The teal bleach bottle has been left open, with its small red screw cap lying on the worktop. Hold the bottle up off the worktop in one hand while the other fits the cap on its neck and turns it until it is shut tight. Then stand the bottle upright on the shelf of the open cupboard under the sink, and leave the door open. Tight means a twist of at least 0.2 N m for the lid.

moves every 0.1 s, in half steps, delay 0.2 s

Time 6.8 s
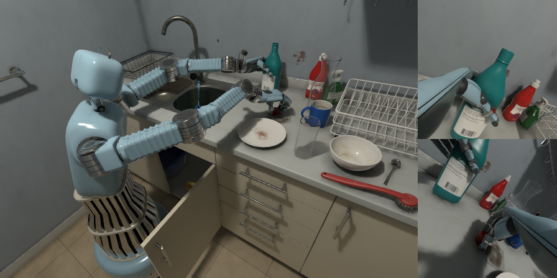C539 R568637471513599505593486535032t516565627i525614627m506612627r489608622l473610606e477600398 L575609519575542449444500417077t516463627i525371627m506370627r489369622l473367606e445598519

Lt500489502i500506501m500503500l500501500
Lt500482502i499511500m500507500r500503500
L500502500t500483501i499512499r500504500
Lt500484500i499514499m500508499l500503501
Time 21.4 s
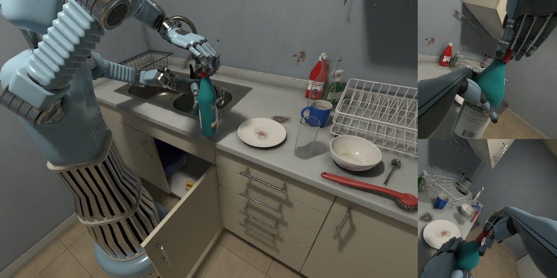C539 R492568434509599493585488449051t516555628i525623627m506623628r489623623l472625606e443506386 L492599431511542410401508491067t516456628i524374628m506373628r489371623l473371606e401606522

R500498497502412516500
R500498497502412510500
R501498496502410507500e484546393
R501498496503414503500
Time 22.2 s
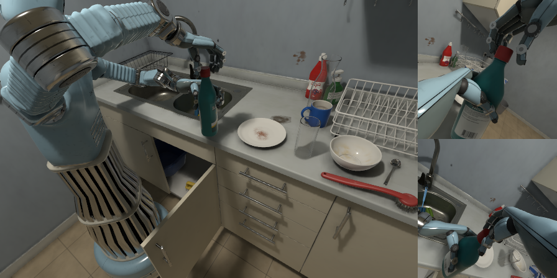C539 R492568433497600497571504570051t516555628i525623627m506623628r489623623l472626606e441519336 L492599431511542410401508491067t516456628i524374628m506373628r489371623l473371606e401607522

hold
hold
hold
hold
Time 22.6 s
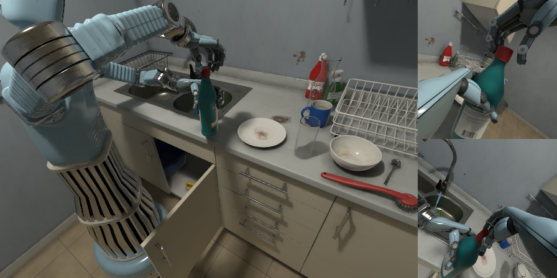C539 R492567433498600498562503578051t516555628i525623627m506623628r489623623l472626606e441522334 L492599431511542410401508491067t516456628i524374628m506373628r489371623l473371606e401607522

R496498502t500504500i500495500m500495500r500495500l500495500
R494498503500500497500
R497498503t500504499i500495500m500495499r500495500l500495500 Ll500503501
R499498501t500503499i500495500m500495499r500495500l500495500
Rt500504499i500495500m500495500r500495500l500495500
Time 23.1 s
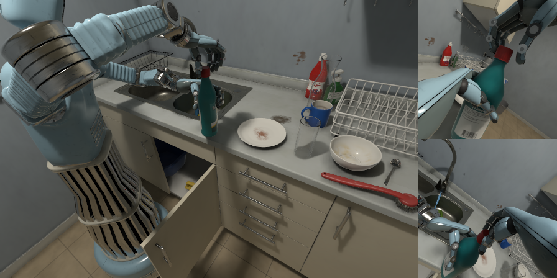C539 R492567433498600498562503578046t516557628i525620627m506620628r489620623l472623606e441521334 L492599431511542410401507491067t516456628i524374628m506373628r489371623l473371606e401607522

R497498500500502500500t500505499i500499500m500495500r500495500l500495500
R497498500500518500500t500505499i500501500m500499500r500495500l500495500
R497500500500536500500t500502500i500498500
R496500502499556499500t500503500i499494499m500498499e497458538
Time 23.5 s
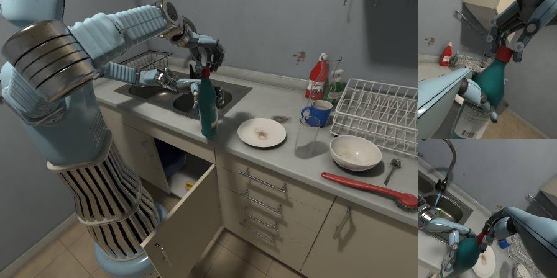C539 R492567434499600498563502578035t517563627i525615628m506614627r489613623l472616606e441521335 L492599431511542410401508491067t515457628i524374628m506373628r489371623l472371607e401607522

R496500502499572499500t500506500i499492499m500496499
R497498503500578497500
R499498501499578499500t501507499i499493499m500495500r500498500l500499500
R499498501497578497500t501508499i499491499m500493500r500496500l500496500e508460610
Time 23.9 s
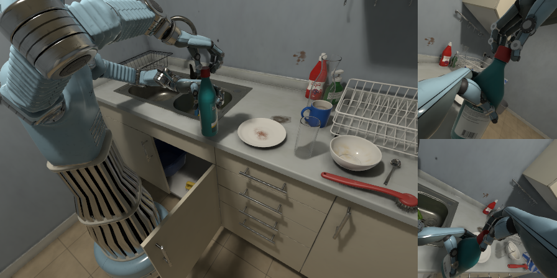C539 R492567434498600498588502547032t516565627i525614627m506614627r489610623l472612606e441513342 L492599430511542410401508492067t515457628i524374628m506373628r489371623l472371607e401606522

R497500503497578497500
R497500503497578500500m500494499
R499500501497578500500
R499500501497578500500e495504615
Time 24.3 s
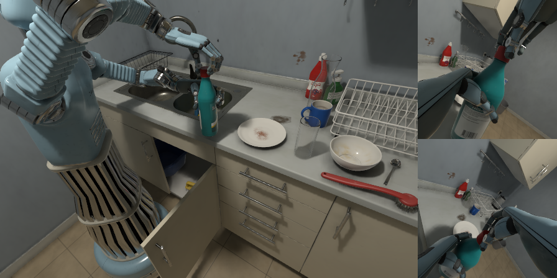C539 R492567434499600499599500489031t516566627i525613627m506613628r489607623l472609606e443506365 L492599431511542410401507491067t516457628i524374628m506373628r489371623l472371607e401606522

R497500503497576500500e483502614
R497500503499562499500e472496598
R496498502499546499500e473498574
R496498499500524500500
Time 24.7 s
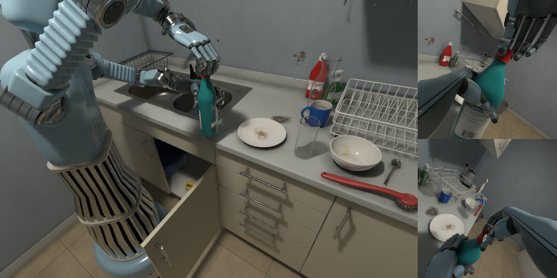C539 R492568435499600498576500435031t516566627i525613627m506613628r489606623l472608606e442506390 L492599431511542410401507491067t516457628i524374628m506373628r489371623l472371607e401606522

hold
hold
hold
Rt501506499i500494499m500496499
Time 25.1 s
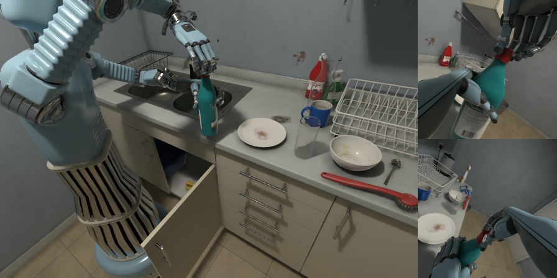C539 R492568435499600498560499420031t516566627i525613628m506613628r489606623l472608606e439506400 L492599431511542410401508491067t516457628i524374628m506373628r489371623l472371607e401606522

Rt500502500i500498500m500499500
Rt500499499i500501500m500501500r500501500l500501500
Rt500497500i499503500m500503500r500504500l500504500
Rt500496500i500505500m500505500r500506500l500506500
